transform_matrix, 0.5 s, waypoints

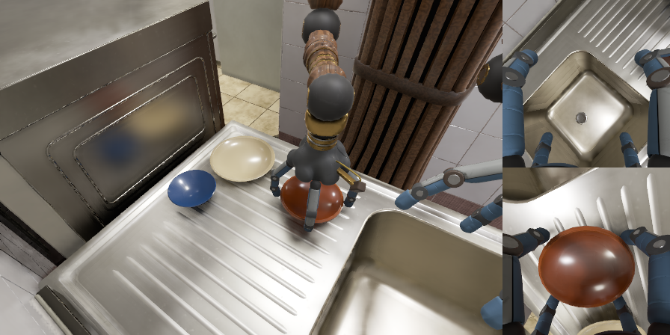R 501 59 35, 0 0 -100, 55 -84 0, 155, tips 0 -89 180, 85 0 180, 0 85 180, -86 0 180. L 574 356 242, 50 -20 -84, 5 -96 26, 195, tips 0 110 179, 110 0 179, 0 -110 179, -110 0 179. Camera 890 276 593, -46 -51 -73, -72 70 -4
right matrix: 0.836 0.549 -0.003 0.501 0.549 -0.836 0.000 0.059 -0.002 -0.002 -1.000 0.035; gripper: 0.155; thumb: 0.000 -0.089 0.180; index: 0.085 0.000 0.180; middle: 0.000 0.085 0.180; ring: -0.086 0.000 0.180
left matrix: 0.866 0.046 0.497 0.574 0.168 -0.964 -0.204 0.356 0.470 0.260 -0.843 0.242; gripper: 0.195; thumb: 0.000 0.110 0.179; index: 0.110 0.000 0.179; middle: 0.000 -0.110 0.179; ring: -0.110 0.000 0.179

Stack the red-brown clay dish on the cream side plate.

right matrix: 0.836 0.549 -0.002 0.501 0.549 -0.836 0.001 0.059 -0.001 -0.002 -1.000 0.035; gripper: 0.157; thumb: 0.000 -0.084 0.179; index: 0.088 0.000 0.179; middle: 0.000 0.089 0.179; ring: -0.088 0.000 0.179
left matrix: 0.866 0.045 0.498 0.574 0.167 -0.965 -0.204 0.356 0.471 0.260 -0.843 0.242
